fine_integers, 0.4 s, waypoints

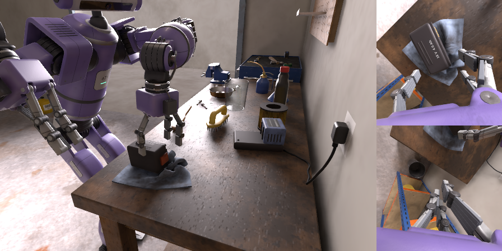R 423 -506 212, 56 4 -83, 78 32 54, 1. L 498 -273 98, -6 -2 -100, 38 92 -4, 100. Camera 808 -778 424, -35 84 -42, 92 38 -2
42256,-50555,21157,15253,21427,5158,134,49753,-27301,9842,-6042,-30272,463,10030

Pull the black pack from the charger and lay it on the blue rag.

42139,-50519,21240,15206,21449,5184,7883,49748,-27310,17642,-6055,-30259,444,10029
